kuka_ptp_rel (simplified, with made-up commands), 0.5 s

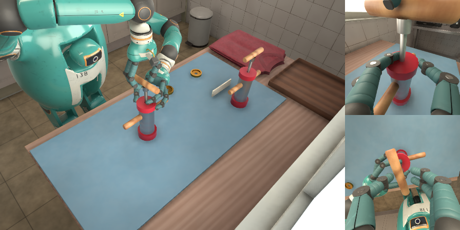R joints 134 42 -104 83 129 -83 169, 466 -44 1138, 1 -3 -100, -35 -94 2, 34, tips 0 -27 145, 12 24 146, -12 25 146. L joints 50 48 -41 113 -90 29 -115, 466 -33 1039, 27 -94 -21, -96 -28 -1, 46, tips 0 38 145, 12 -9 149, -12 -39 146. Torso joints 478. Base. Camera 893 -536 1683, -36 57 -73, 82 57 4

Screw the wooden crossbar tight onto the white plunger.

R: PTP_REL {A1 0.95, A2 -0.17, A3 0.93, A4 -2.21, A5 0.76, A6 -2.54, A7 -0.84}
R: GRIP(34.1)
L: GRIP(30.8)
L: SET_index({index_x 0.0, index_y 1.0, index_z -1.2})
